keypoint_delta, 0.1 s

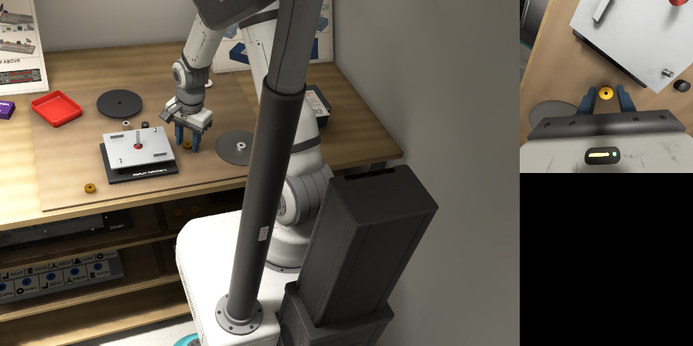R -65 958 1049, 0 100 0, -88 0 47, 39. Base. Camera 981, 9 70 71, 99 -13 0

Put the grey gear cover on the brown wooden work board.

R500490500 B500500500
